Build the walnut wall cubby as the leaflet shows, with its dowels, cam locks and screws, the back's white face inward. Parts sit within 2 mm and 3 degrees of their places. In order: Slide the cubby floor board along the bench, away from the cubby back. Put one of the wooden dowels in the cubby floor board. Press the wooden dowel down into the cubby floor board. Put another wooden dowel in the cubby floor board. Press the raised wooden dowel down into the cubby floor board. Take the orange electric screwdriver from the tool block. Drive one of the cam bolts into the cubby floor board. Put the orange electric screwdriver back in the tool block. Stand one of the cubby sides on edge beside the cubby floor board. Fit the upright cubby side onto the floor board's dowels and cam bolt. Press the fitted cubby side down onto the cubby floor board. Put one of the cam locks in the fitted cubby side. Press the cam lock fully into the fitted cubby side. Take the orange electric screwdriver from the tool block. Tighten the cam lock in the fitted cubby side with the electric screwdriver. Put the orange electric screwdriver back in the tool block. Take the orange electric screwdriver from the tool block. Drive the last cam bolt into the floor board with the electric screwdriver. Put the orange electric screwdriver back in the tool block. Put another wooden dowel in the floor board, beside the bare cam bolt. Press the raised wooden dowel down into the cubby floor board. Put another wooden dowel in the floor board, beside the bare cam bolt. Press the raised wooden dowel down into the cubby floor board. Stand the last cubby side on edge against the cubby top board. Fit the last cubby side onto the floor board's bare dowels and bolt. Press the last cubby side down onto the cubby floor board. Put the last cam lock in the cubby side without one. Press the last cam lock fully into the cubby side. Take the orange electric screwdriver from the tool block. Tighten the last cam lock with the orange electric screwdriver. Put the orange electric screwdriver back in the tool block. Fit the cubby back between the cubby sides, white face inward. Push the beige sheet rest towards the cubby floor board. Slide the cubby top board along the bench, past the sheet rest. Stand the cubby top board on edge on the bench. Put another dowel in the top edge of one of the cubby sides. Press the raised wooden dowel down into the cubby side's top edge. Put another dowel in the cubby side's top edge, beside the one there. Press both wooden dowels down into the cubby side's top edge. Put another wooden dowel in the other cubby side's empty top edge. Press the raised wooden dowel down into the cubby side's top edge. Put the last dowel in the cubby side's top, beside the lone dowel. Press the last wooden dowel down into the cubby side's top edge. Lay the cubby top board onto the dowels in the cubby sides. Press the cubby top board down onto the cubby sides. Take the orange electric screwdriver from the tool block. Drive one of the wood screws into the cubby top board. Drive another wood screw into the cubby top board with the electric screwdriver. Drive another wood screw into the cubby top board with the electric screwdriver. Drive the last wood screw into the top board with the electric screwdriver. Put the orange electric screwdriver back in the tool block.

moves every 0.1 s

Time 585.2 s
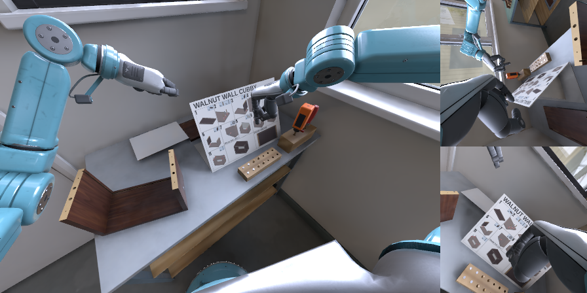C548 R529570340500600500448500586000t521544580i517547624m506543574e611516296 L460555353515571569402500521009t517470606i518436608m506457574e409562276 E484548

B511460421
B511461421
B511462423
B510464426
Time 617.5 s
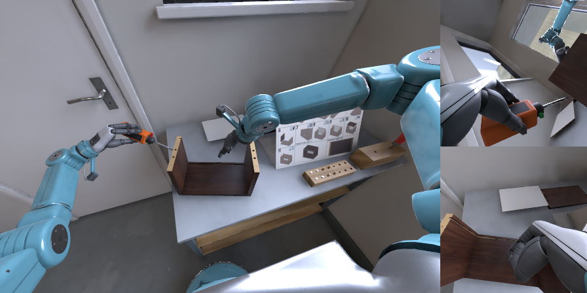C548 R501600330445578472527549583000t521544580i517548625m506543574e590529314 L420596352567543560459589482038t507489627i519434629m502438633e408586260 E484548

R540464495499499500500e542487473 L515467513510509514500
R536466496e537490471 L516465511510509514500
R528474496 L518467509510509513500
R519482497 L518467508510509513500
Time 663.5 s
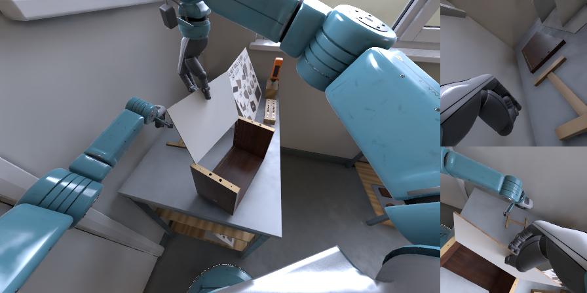C548 R489552345543585471435552555000t513536624i521547621m506549620e547518317 L432609382479596518498518402000t521456580i518453624m506456574e426569279 E484548

R499500499501500501500
R500499499
R500498499501500502500
R501498499501500503500
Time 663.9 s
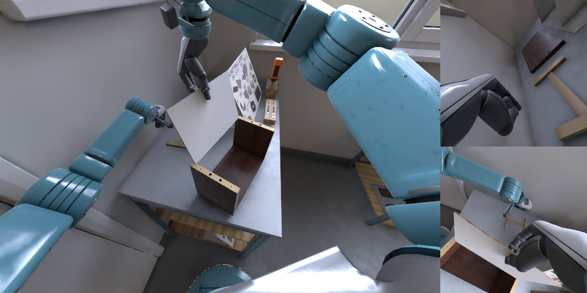C548 R488552344541587472433549556000t513536624i521547621m506549620e548519318 L432609382479596518498519402000t521456580i518453624m506456574e426569279 E484548

R505498497503500505500
R510497494505500507500
R512496491506500509500
R512496491506500510500
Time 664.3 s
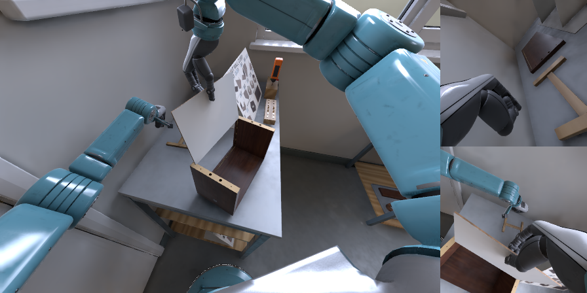C548 R492551342531593479429537559000t513536624i521547621m506549620e558520319 L432609382479596518498519402000t521456580i518453624m506456574e426569279 E484548

R512497492505500509500
R513497492505500509500
R512498492505500509500
R512499492505500508500
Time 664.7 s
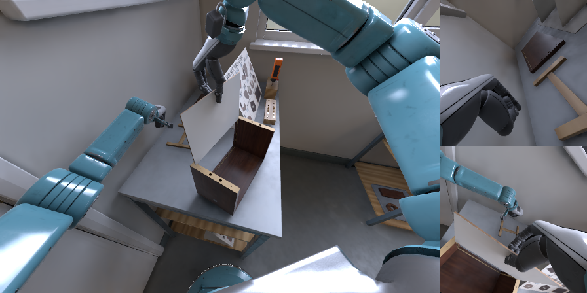C548 R496551339520597486425525561000t513536624i521547621m506549620e572522318 L432609382479596518498519402000t521456580i518453624m506456574e426569279 E484548

R508502495503500505500
R503504498
R500506500
R500506500
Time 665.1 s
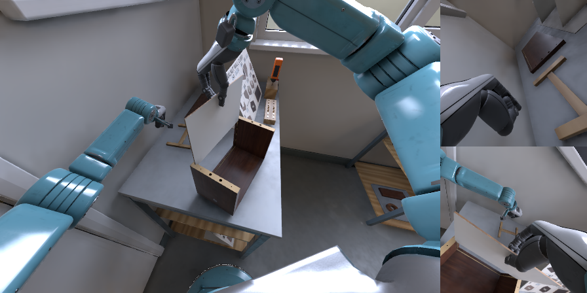C548 R498552338515598488424519562000t513536624i521546621m506549620e577525318 L432609382479596518498518402000t521456580i518453624m506456574e426569279 E484548

hold
hold
hold
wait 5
R501508500
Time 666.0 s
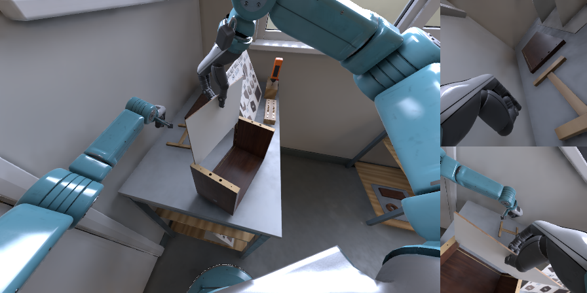C548 R498553338515598488424519562000t513536624i521546621m506549620e577525318 L432609382479596518498519402000t521456580i518453624m506456574e426569279 E484548

R501517500
R501523500500500501500
R500525500501500501500
R500530500
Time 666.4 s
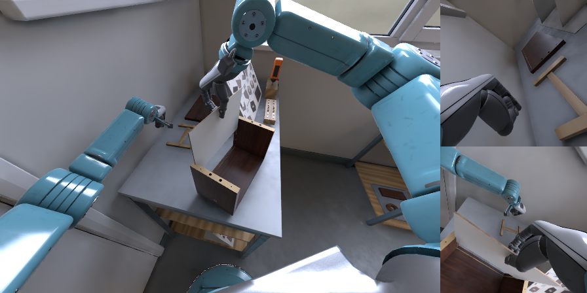C548 R498563338515598489424518562000t513536624i521546621m506549620e579530318 L432609382479596518498518402000t521456580i518453624m506456574e426569279 E484548

R500536500
R501540500
R501540500
R500536500
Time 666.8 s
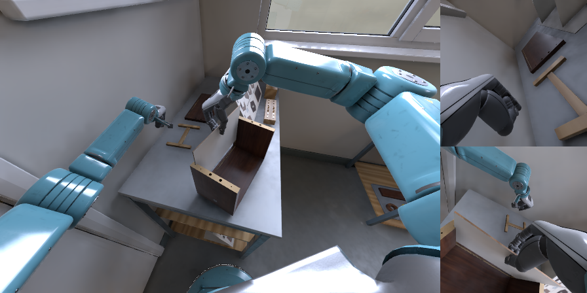C548 R498580338515598489424519562000t513536624i521546621m506549620e581538318 L432609382479596518498518402000t521456580i518453624m506456574e426569279 E484548

R500530500
R500521499
R500514499
R500509500
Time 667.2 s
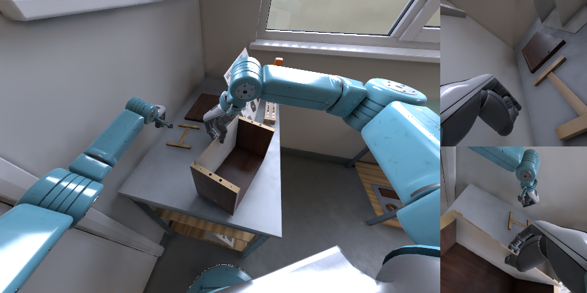C548 R498588338515598489424518562000t513536624i521546621m506549620e582543318 L432609382479596518498519402000t521456580i518453624m506456574e426569279 E484548

R500508500
R500507500
R500506500
hold
